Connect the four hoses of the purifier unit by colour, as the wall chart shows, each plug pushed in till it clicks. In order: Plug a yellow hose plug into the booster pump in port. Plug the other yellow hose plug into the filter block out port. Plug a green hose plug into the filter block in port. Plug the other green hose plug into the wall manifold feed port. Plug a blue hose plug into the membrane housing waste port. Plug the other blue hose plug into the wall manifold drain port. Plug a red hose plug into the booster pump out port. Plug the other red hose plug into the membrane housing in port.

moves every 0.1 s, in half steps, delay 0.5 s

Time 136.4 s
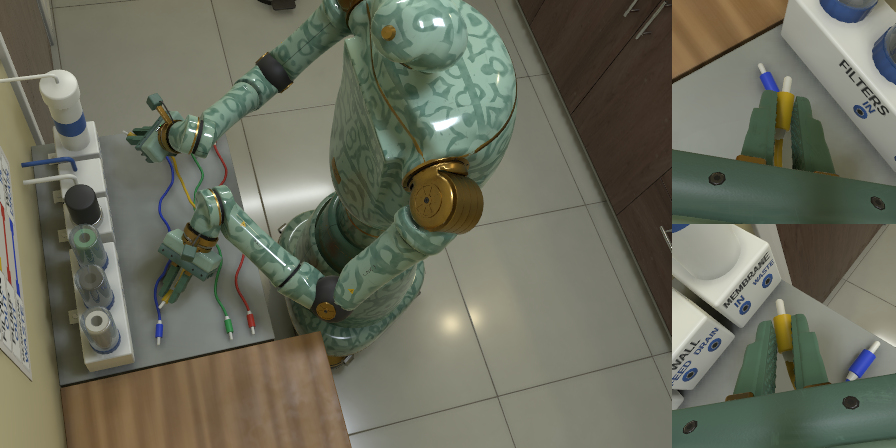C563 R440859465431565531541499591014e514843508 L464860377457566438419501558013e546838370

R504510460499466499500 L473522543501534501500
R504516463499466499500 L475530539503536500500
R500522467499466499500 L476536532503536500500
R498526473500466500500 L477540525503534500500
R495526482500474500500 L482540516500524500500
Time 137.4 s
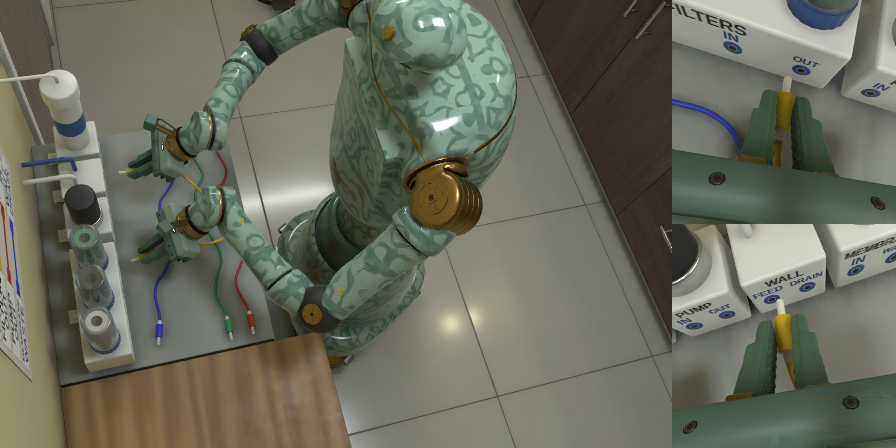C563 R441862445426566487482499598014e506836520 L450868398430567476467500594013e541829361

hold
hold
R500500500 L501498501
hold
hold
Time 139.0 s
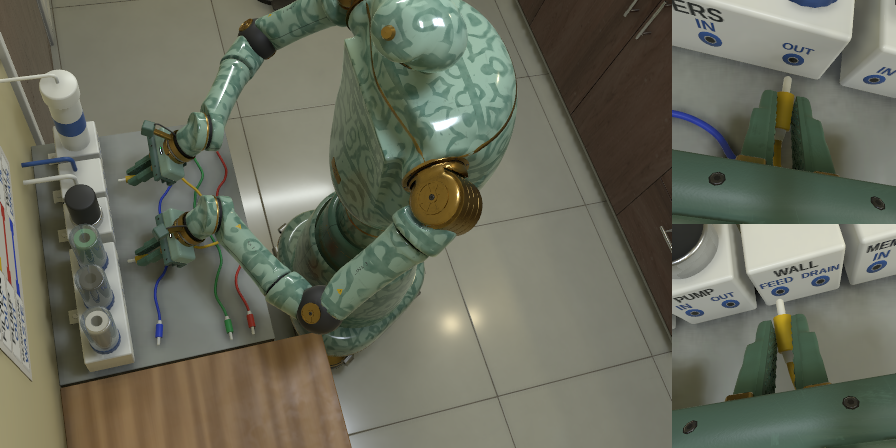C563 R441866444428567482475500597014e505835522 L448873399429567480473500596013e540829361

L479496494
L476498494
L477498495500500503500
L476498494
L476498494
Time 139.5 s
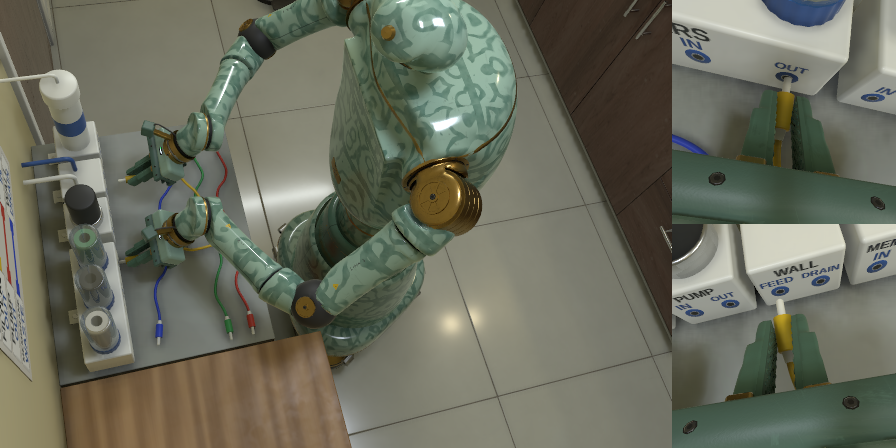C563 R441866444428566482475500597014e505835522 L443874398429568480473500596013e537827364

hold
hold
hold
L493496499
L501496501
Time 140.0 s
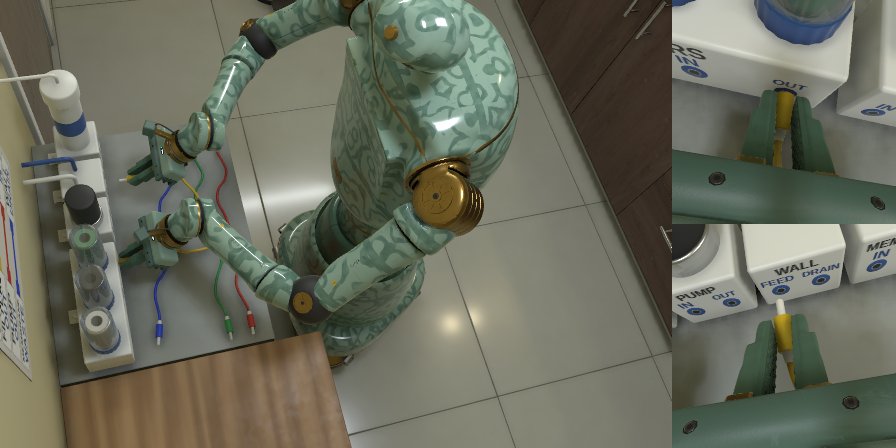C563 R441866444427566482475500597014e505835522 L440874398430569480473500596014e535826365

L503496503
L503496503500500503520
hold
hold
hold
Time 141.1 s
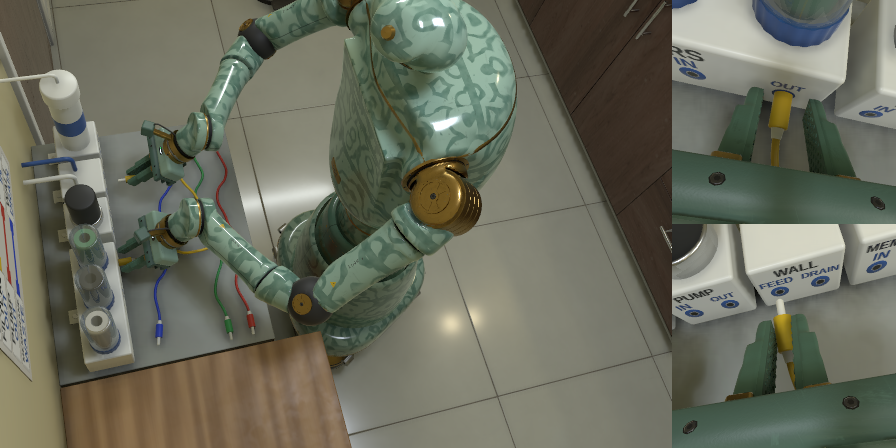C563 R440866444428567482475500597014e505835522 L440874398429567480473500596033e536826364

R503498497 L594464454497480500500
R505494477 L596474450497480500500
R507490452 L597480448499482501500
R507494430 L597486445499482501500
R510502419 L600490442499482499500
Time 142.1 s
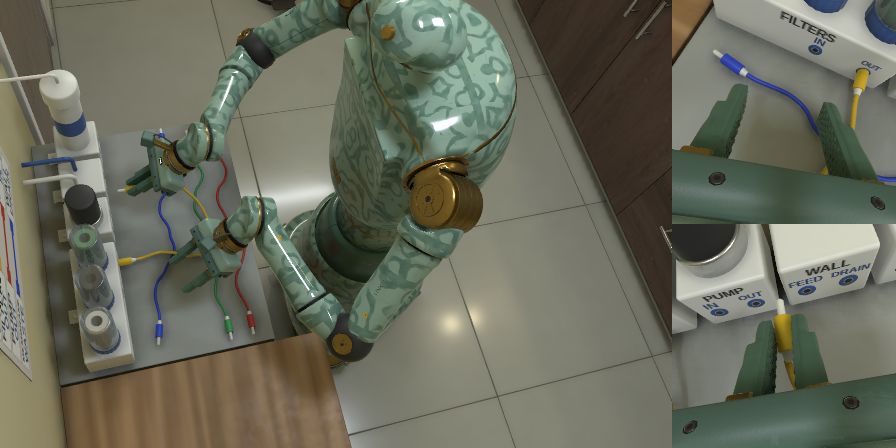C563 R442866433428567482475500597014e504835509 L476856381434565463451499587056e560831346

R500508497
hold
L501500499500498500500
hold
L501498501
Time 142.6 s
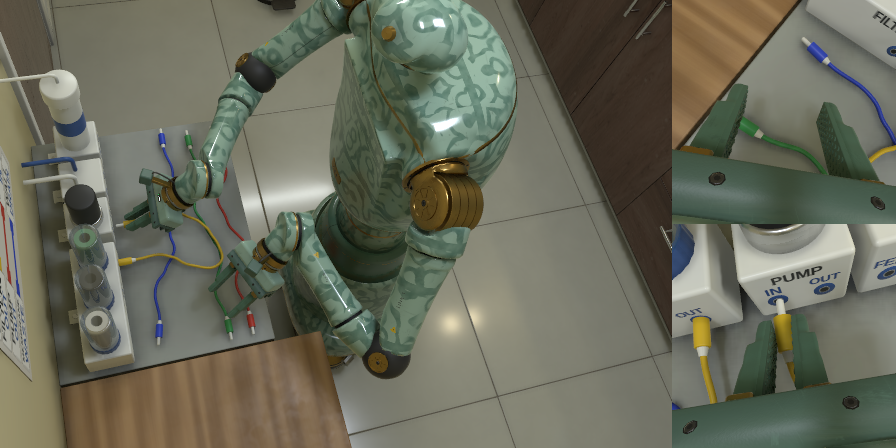C563 R442873418428566482475500597014e505834497 L494858371441564452437499577056e573833343

hold
hold
R500506503 L500500500
R499512504500498500500
R493510502
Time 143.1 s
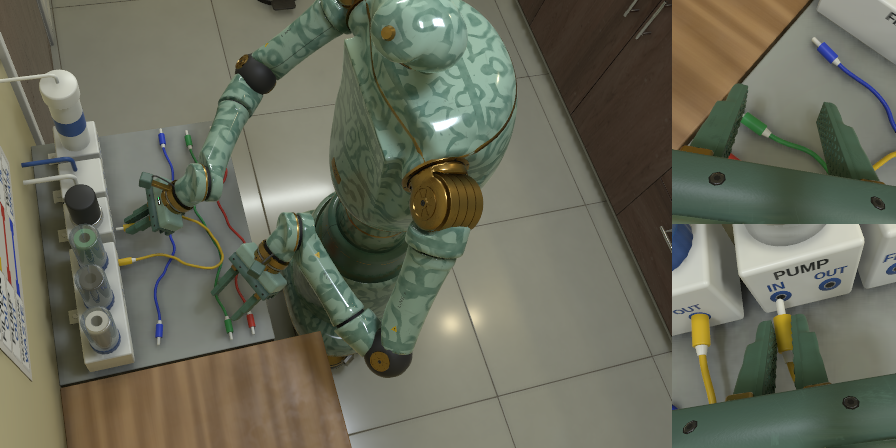C563 R442874418428566481475500597014e505834497 L495859370442564450435500576056e573834343

R489504498
R484498494
R480496495
R477498495
R474498495
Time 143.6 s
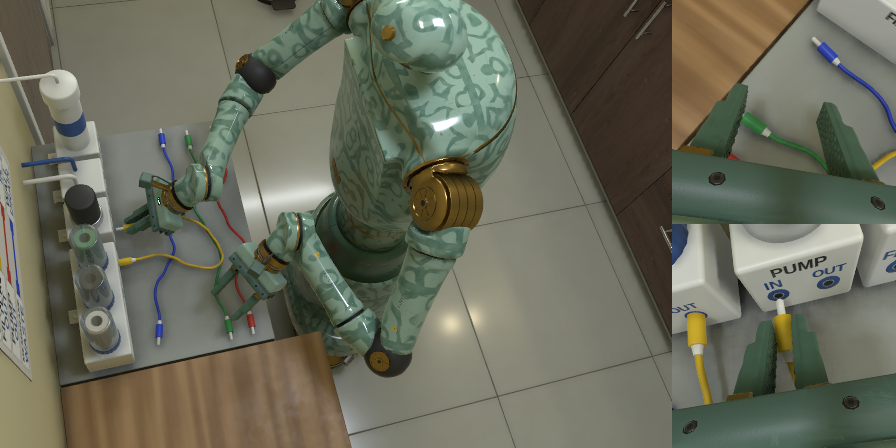C563 R441875419428566481474500597014e505834497 L494859371442564451435500576056e573834343

R476498497
R473498494
R479498497
hold
hold
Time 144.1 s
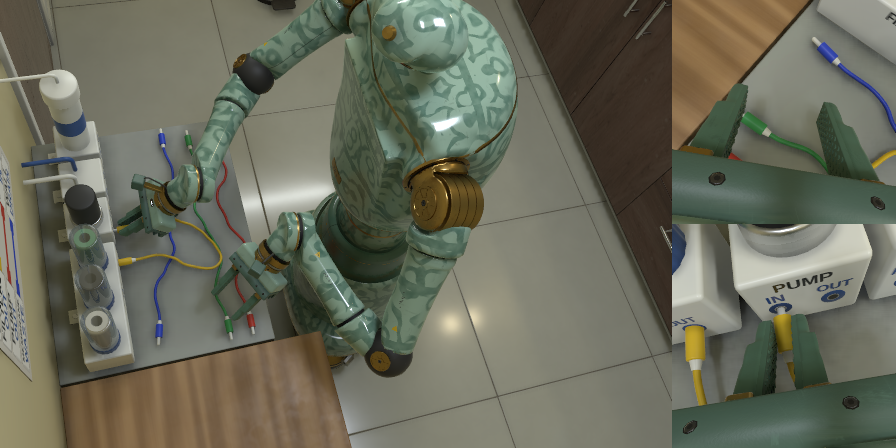C563 R438875417428567481474500597014e503832495 L495859371441564451435500576056e573834343

R492498500
R497500503
R500500503
R500500503499500501519
hold
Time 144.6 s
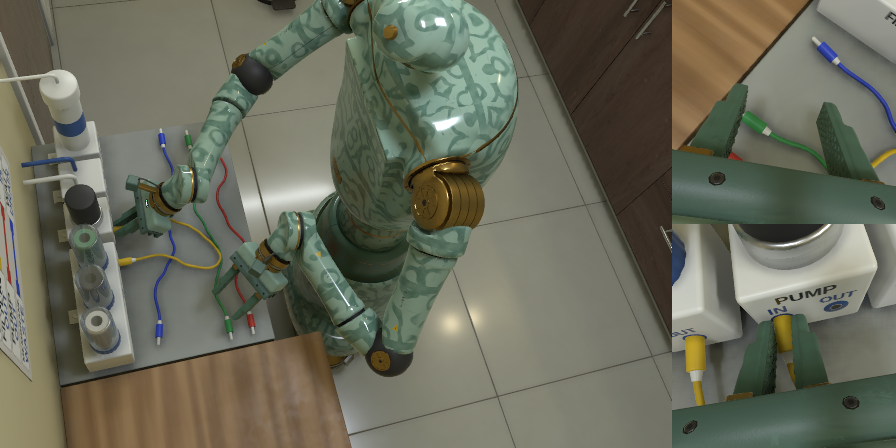C563 R436875417429568481474500597014e502830494 L495858371441564451435500576056e573834343

hold
hold
R503496500
R506478500 L503500500500494500500
R510460504500504500500 L501502499501488499500
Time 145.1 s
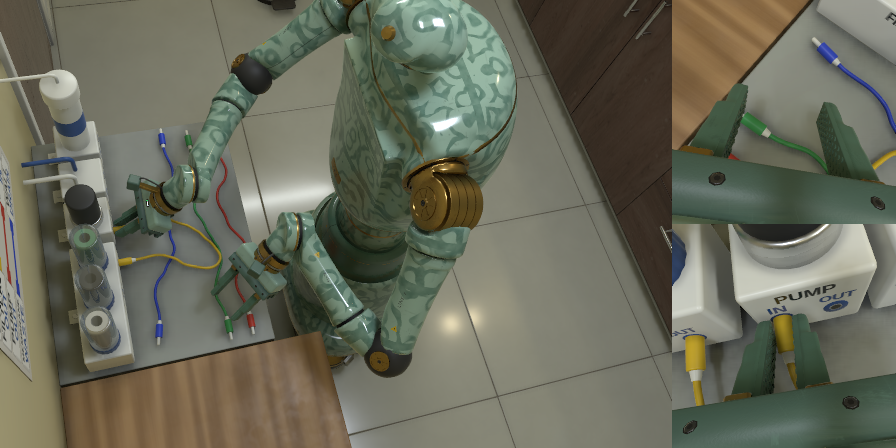C563 R436875417428567480474500596033e502831495 L494859370442564451435500576056e573834343

R516458515500516500500 L503504497501484499500
R521466527500528500523 L504504496500480500500
R527474541500534500500 L504504496500480500500
R533478555501536499500 L503506497501480499500
R538484571501538499500 L503506497501480499500
R543488580500538500500 L503508497500480500500
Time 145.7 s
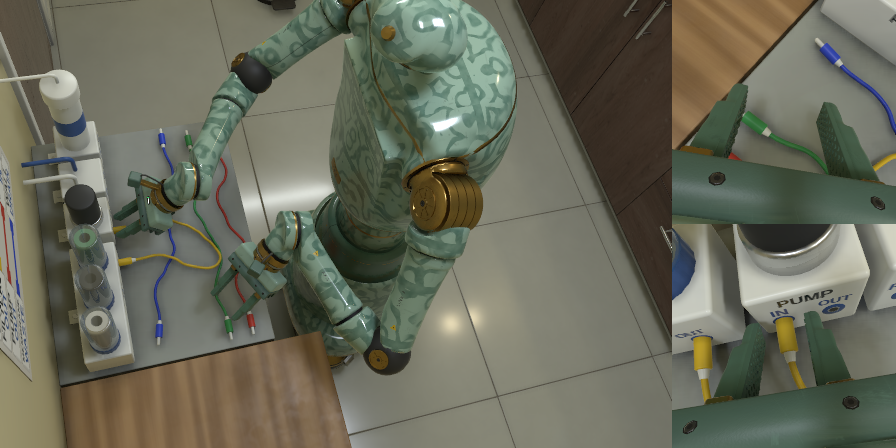C563 R437870418428567482476500597033e503832496 L495859370445565448431500572056e573837347

R547492587501538501500 L503508497500478500500
R547496593503538500500 L504508498501478499500
R549500594501536499500 L504508498501480499500
R549502597501538499500 L503508497500480500500
R549506594503538500500 L504510498500480500500
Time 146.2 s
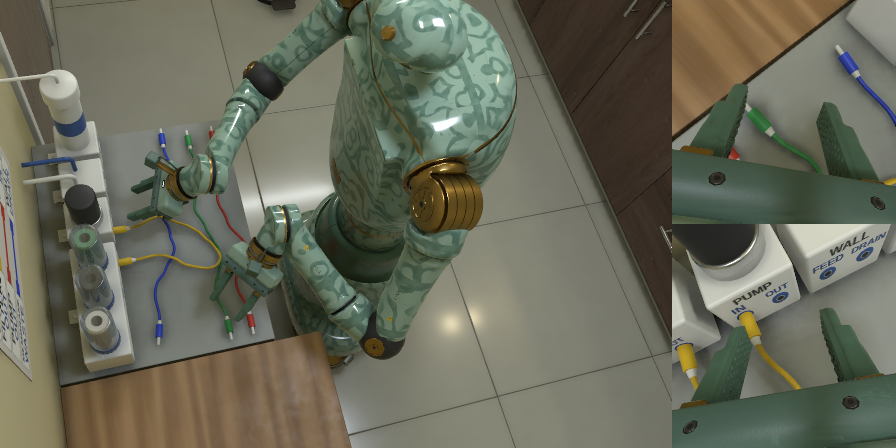C563 R446864432426568504507501600056e513840497 L495861369456566439419499559056e572843357

R546508589503538500500 L504510498500480500500
R541512582500538500500 L503510497501480499500
R538514574500538500500 L503510497501480499500e496514548
R532518560501538499500 L504512498501480499500e498514552
R526520546501538499500 L506512500500480500500e496510551
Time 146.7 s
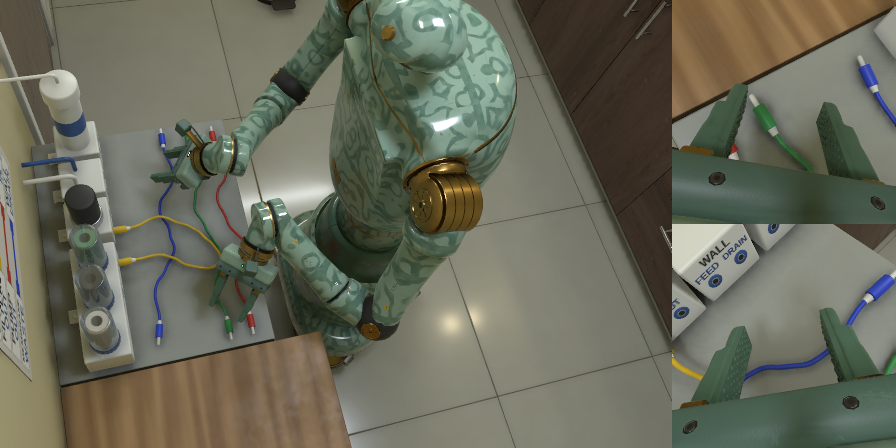C563 R459863456432568528539501592056e530850502 L496863368469567433409499542056e571848368

R517516529501530499500 L504510498500484500500e496506540
R510512515501522499500 L501508499500488500500e497504530
R505508507501512501500 Le496502516
R501502501501504501500 L501500501500498500500
hold
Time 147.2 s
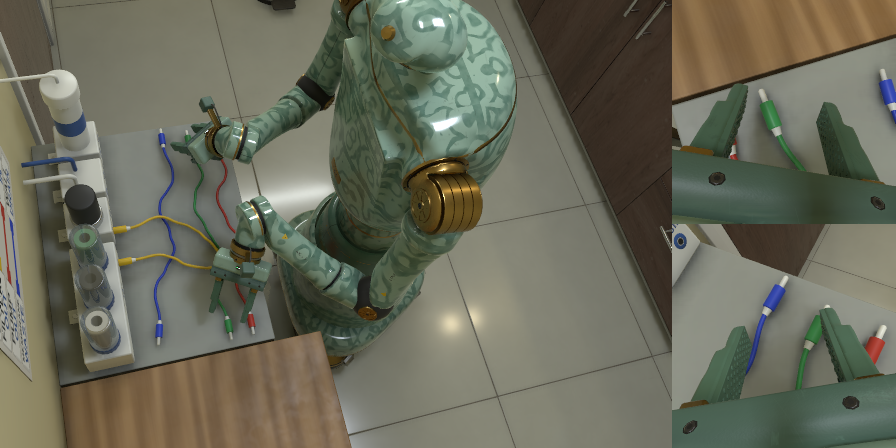C563 R469867475445568548567501575056e542853500 L497867368482568429403500524056e570852380

hold
R492522506500500500484 L498522493500500500484
R483542512 L497544486
R485548513 L498550487
R493540505 L500540494
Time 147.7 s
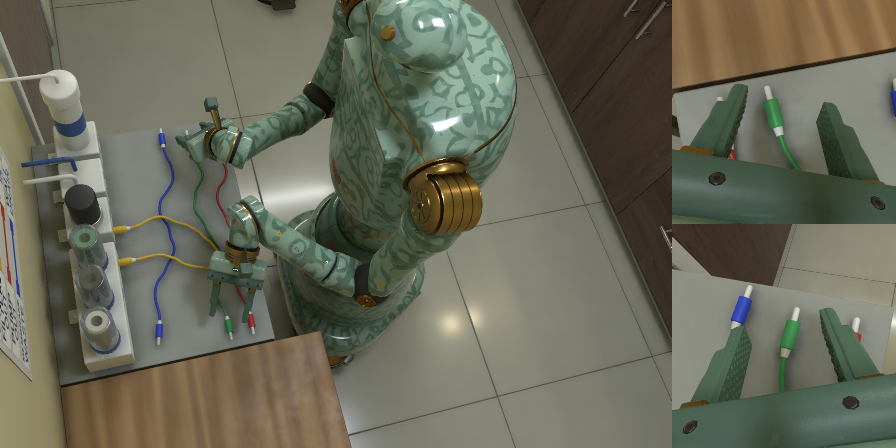C563 R470869478452568556576500565056e544853498 L497868368488568428401500517056e569852384

R500528500 L501528499500500500500
R501514501 L500516500
R501506501
hold
R500500500
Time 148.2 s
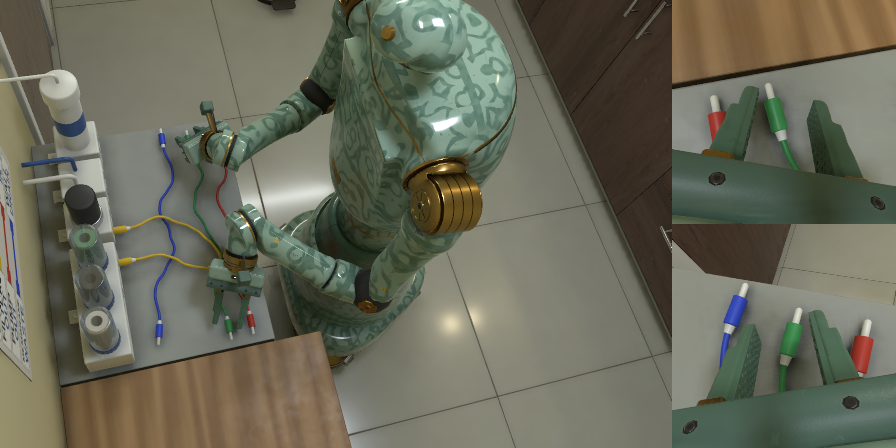C563 R468877480452568556576500565040e542853502 L497877365488568428401501517040e570852379

R500500500500500500460 L501500501500500500460
hold
hold
hold
hold
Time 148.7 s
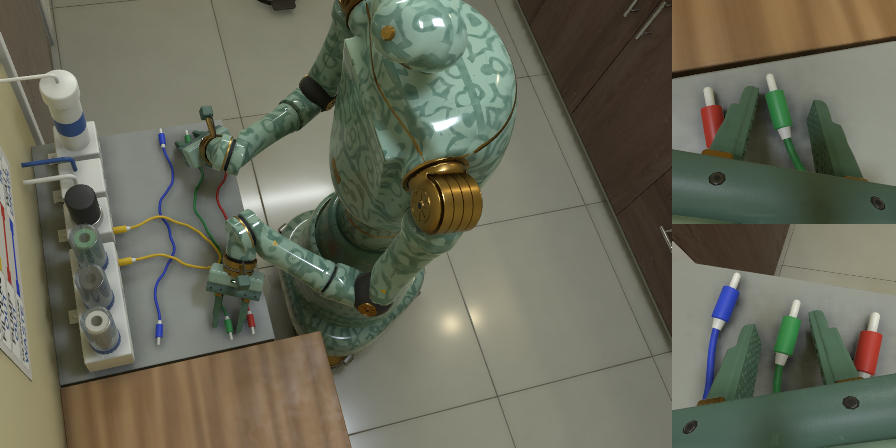C563 R468880480452568556576500565040e542853502 L497879365488568428401500517040e570851379

hold
hold
hold
hold
hold
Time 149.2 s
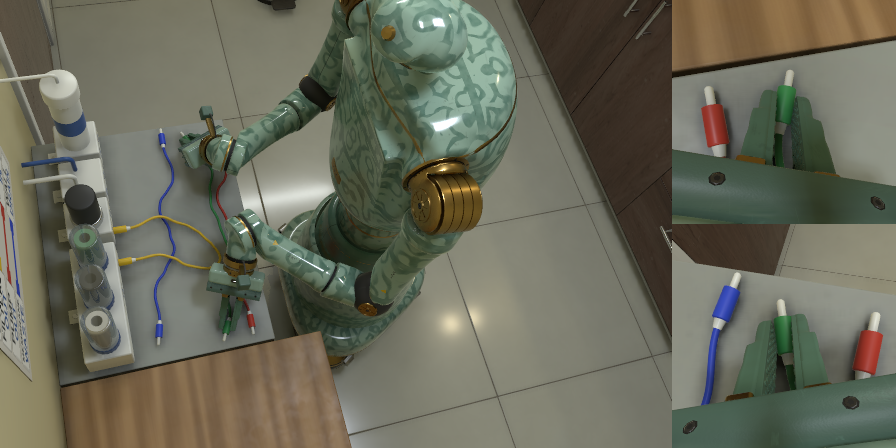C563 R468880480452568556576500565014e542853502 L497880366488568428401501517014e570851379

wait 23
R496478499500492500500 L494478500500508500500
R490454493500484500500e489498515 L487454502500516500500
R485440486500476500500e481496518 L480442506500524500500
R481438477500468500500 L474442511501530499500
R476446470500464500500 L464448513501534499500e480484463
R472452463500464500500 L458454516500536500500e473480459
R467462459500464500500 L453464519500536500500e469476457
R463470455500464500500 L447472522503534500500
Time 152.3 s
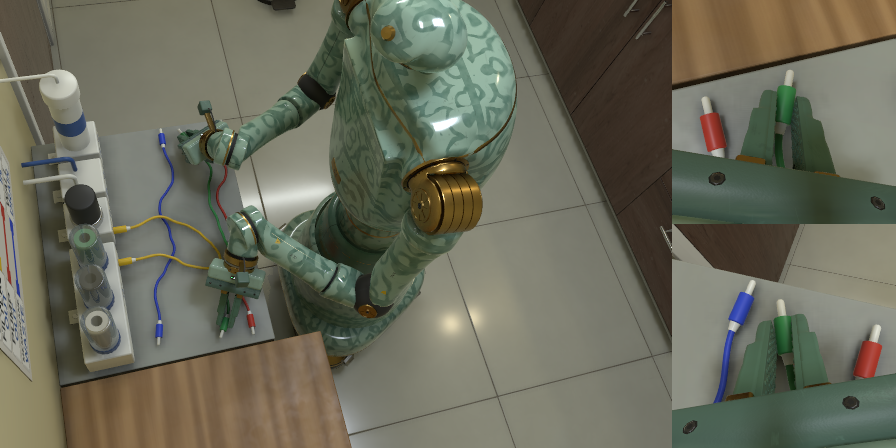C563 R466873478447568550569500573014e540853505 L494872366481568429404501527014e570851377

R461478451500464500500 L443478523503534500500
R461486451499464499500 L442486525503536500500
R461494448499464499500 L442494525501536501500
R460500449499462499500 L440500526501536501500
R460508449499462499500 L442510525503536500500
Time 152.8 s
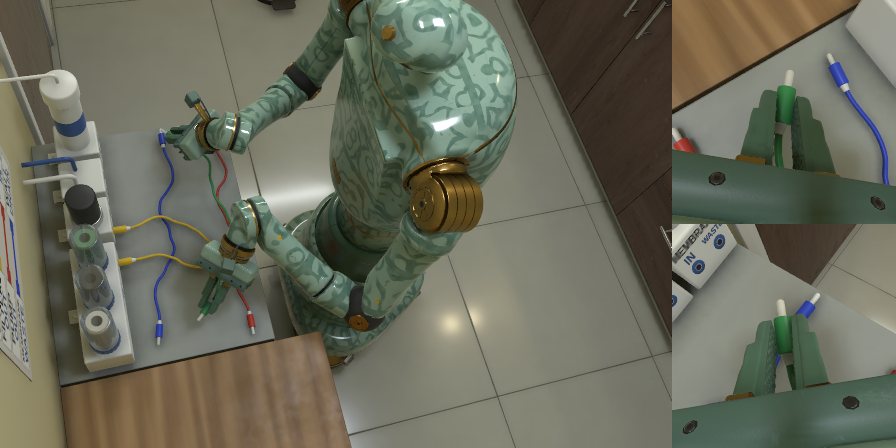C563 R459862470435568533545499589014e532851508 L484862370463569438415502553014e565847369

R461516451499462499500 L443516523503536500500
R464524453497464500500 L446524523503536500500
R467532459497464500500 L451530520503534500500
R469540466499464499500 L457538517504534501500
R475544471499464499500 L464542513504534501500
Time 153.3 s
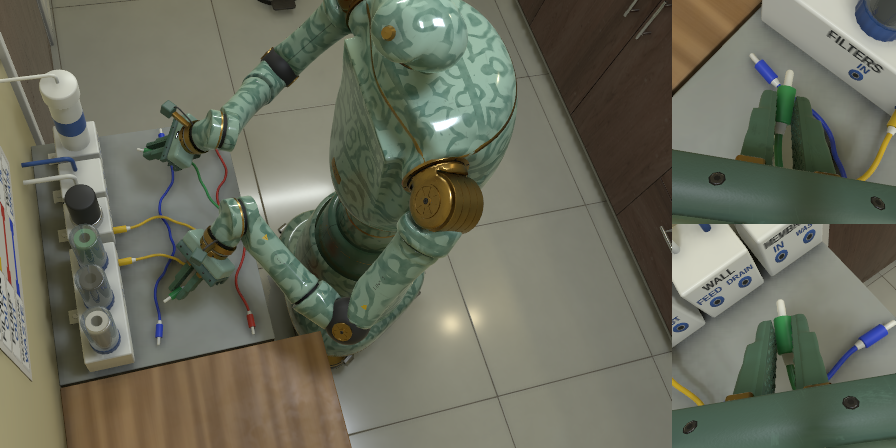C563 R447860455428569508510499599014e516844513 L467860377444570455438502579014e553836358

R481544480499474499500 L475542507503526500500
R487540488499486499500 L483536503501514501500
R493524496 L493522502
L499508501
hold
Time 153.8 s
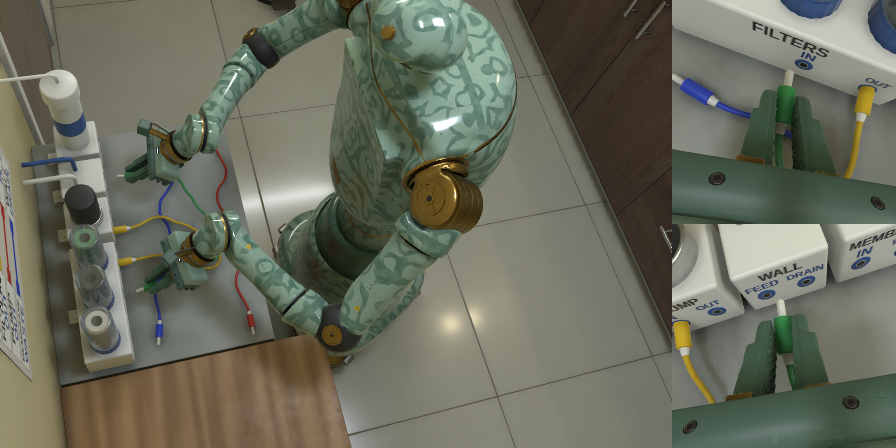C563 R439868445429569487481499598014e507837518 L455868382434571473463501593014e549831353

hold
R496504499 L496504499500502500500
R491506495 L490506499
R487504493 L487502496
R486500495 L484500496
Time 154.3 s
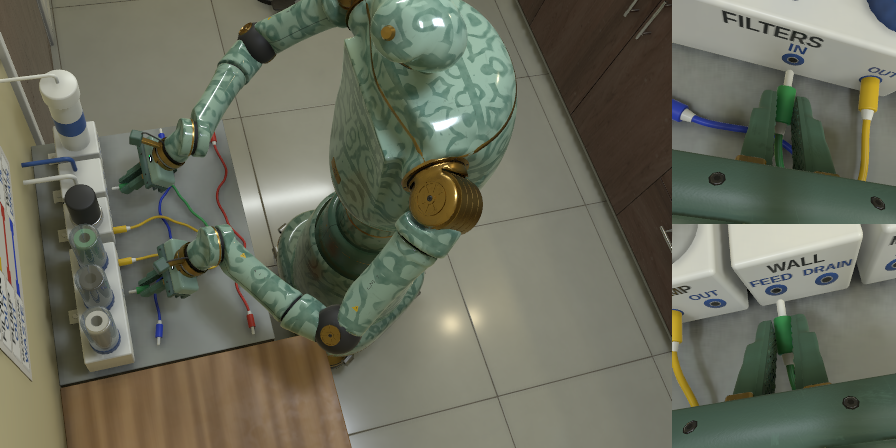C563 R436875443431570480471500596014e505835519 L452874383432570480471500596014e549829352

R483498495 L481498496
R480496495 L480498495
R477498495 L476498491
R474496495499500501500 L474500492
R474496495 L477500492
R473496494 L473500491
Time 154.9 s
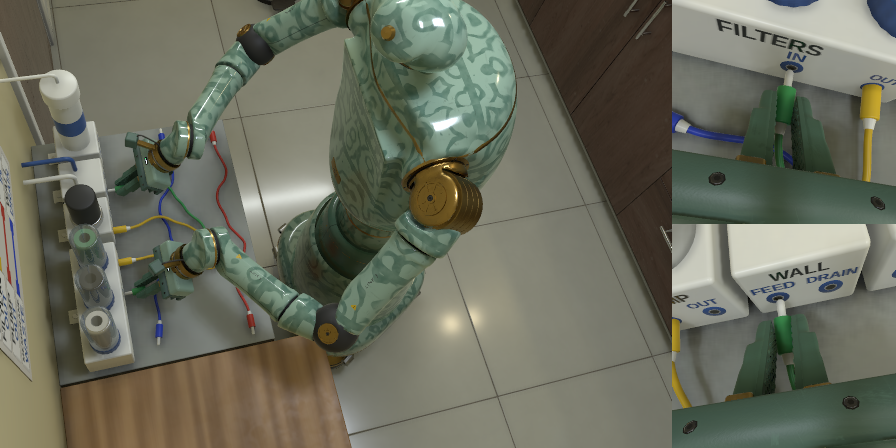C563 R433876442431570480471500596014e503834517 L449875382432571480472500596014e546829354

R474496495 L473500491
R481496496
hold
hold
R492498500 L491500498
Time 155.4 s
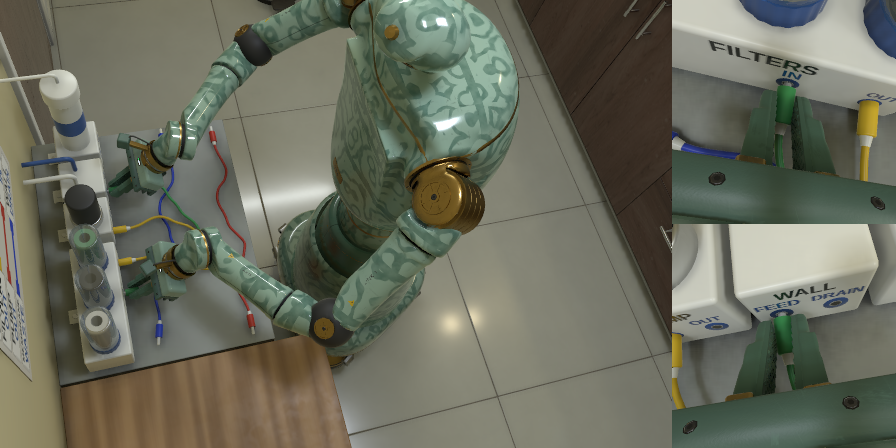C563 R430876441432571480471500596014e501832514 L446875381433572481472500596014e544827355

R499500501 L499502499
R500500503 L500502500
R500500503499500501519 L500502500499500501519
hold
hold
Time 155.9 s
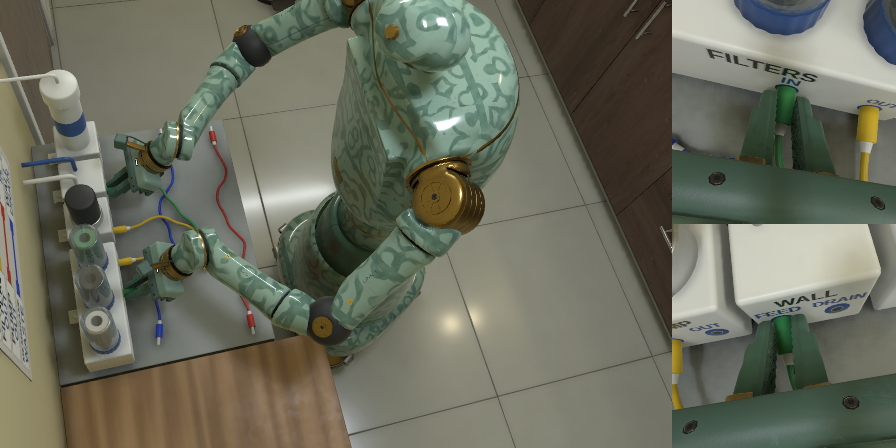C563 R429876440432571480471500596014e502832515 L445875381433572481473500596014e544827355

R500498500
R501494501 L503496500
R504478501 L504478501
R509462502501502501500 L507460501500498500500
R516456506501514501500 L513456495500486500500
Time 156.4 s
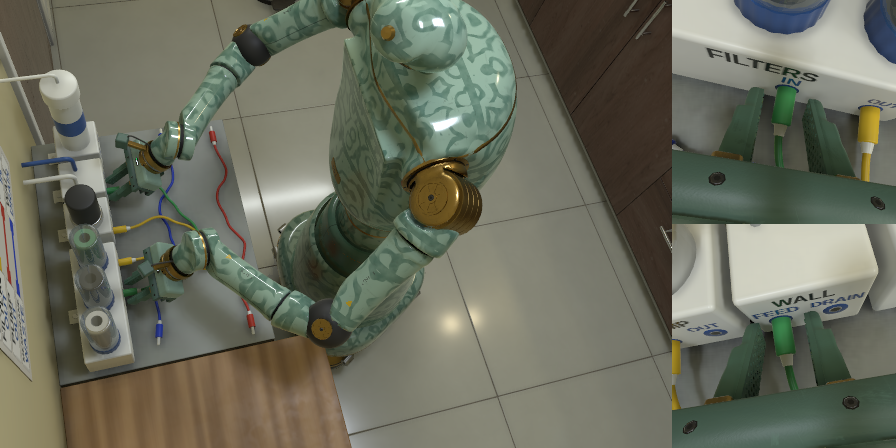C563 R429876441431570479471501596033e502833516 L445875381432571480473500596033e544827354

R519466509500526500500 L518466489501474499500
R513482507500522500500e499502486 L512480492500480500500
R506494503e486486501 L504492498500492500500
R500498503501504501523e482480508 L501498499500496500523
R512490508501514501500e501500493 L511490488500486500500
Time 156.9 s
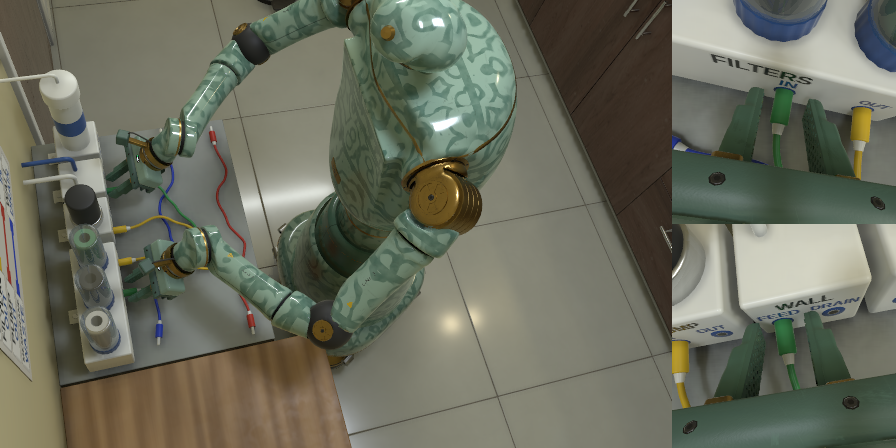C563 R430871441431569481473500596033e502833516 L446870381432571479471500596033e544827353

R526480513500526500500e520522475 L522482477501472499500
R536478517500534500500 L527476465501466499500
R538480521501538501500 L527478459500464497500
R540482521501538501500 L528482452500464497500
R543486521501538501500 L528484449499464499500
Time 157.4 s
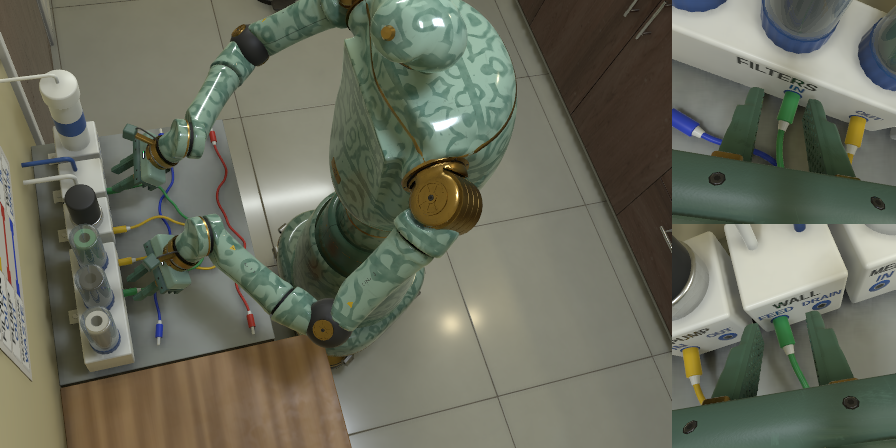C563 R433867442428569489485500599050e501831515 L448866380435571472460500592037e544828355

R545488522501538501500 L529490448499464499500
R543492524501538501500 L529492448500462500500
R543496524501538501500 L528494449501462499500
R542500522501538501500 L526498451500464497500
R536504520501538501500 L525502455500464497500
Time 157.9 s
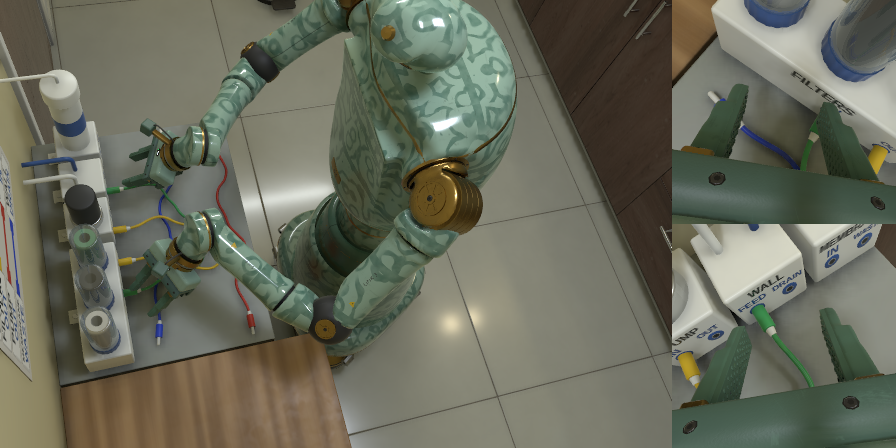C563 R442862448428568513517500598056e510840505 L455861369448572454433499574056e546831357

R533508517501538501500 L523506461500464500500
R529512516501538501500 L519512468500464500500
R523514513501538501500e521494457 L515514475500464497500
R516514509501532501500e509490467 L511512485500470497500
R509510505501522501500e502492477 L507510495500478500500
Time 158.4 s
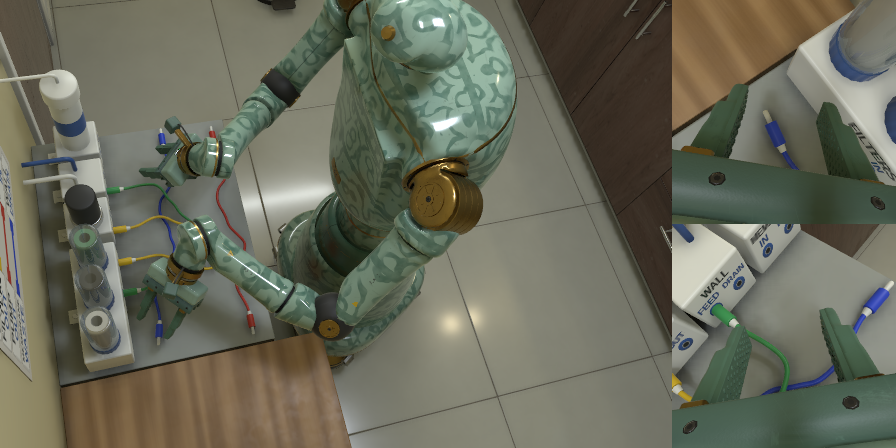C563 R452860453435568534546500589056e520844495 L462859357465573441414500551056e546833360

R504506501500512500500e501494487 L504506498500488500500
R503502500
hold
hold
hold
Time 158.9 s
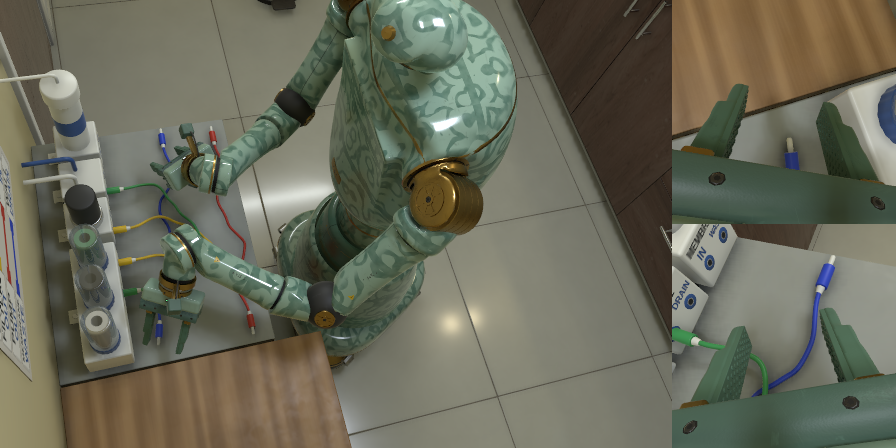C563 R459864457449566555574500568056e528844483 L467863349487573433402500520056e543834367

R500498500e492500506
Re483498512
Re479496514
hold
hold
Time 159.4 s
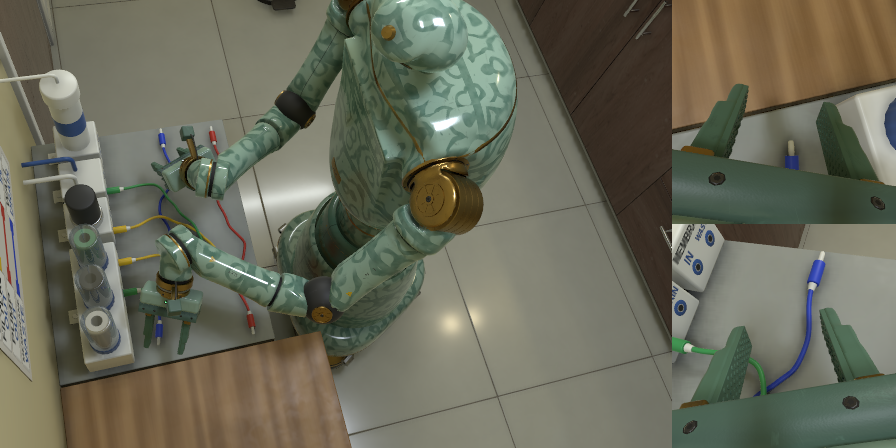C563 R459864457451566557576500565056e528843483 L467863349489574433401500516056e542834368

hold
B500495500
B500484500
B500470500
B500462500
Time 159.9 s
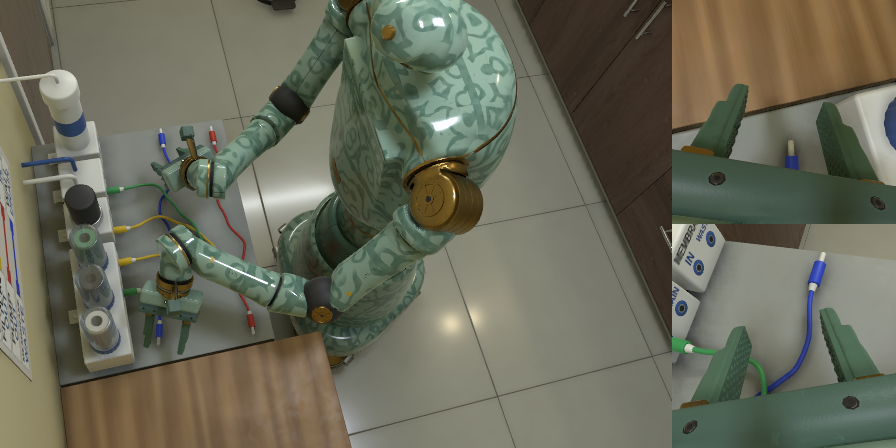C563 R459864457451566557576500565056e524843485 L467863349489573433401500517056e542834368

B500464500
B500474500
B500488500
hold
hold
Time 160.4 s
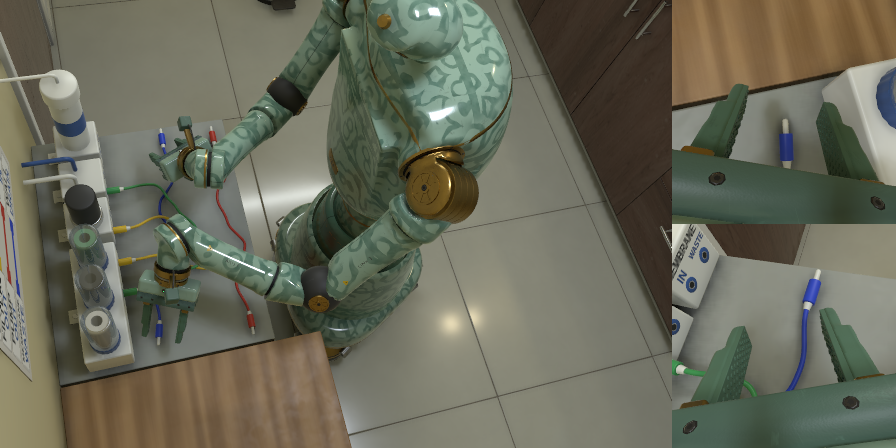C563 R456864467451566557576500565056e522843495 L464863359489573433401500517056e540834379

hold
hold
hold
hold
R498518511500500500484 L500520492500500500479
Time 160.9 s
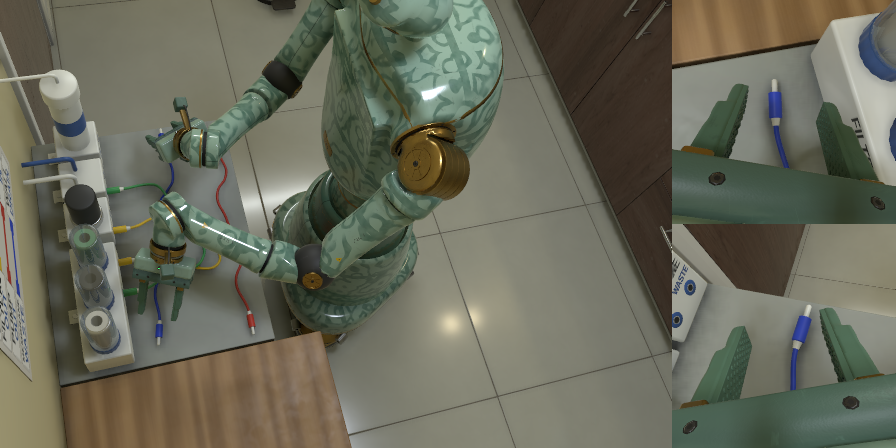C563 R455864473451566557576500565056e520843502 L462863365489574433401500517056e538834385

R494538524 L499540483
R493550526 L499548480
R494548519 L499546486
R496544513 L501544490
R499538507 L501538496
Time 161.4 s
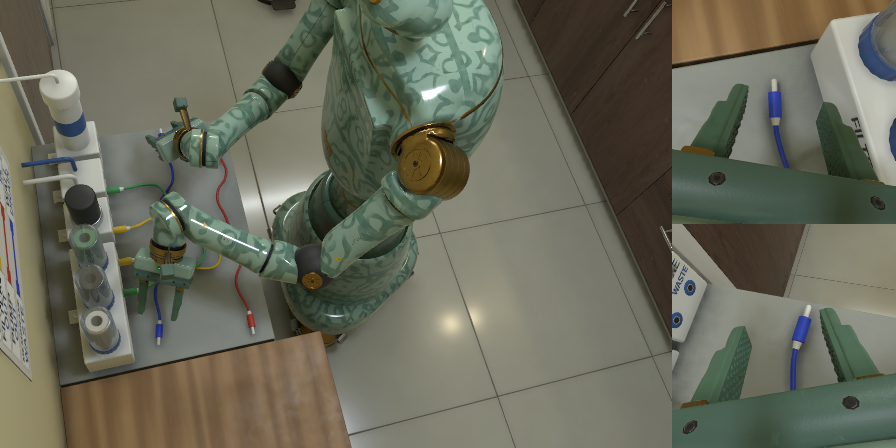C563 R455864474451566557576500565056e520843502 L462864365489574433401500517056e538834385

R500526503 L501526499
R501516501 L500514500
hold
hold
L501500501499500501500
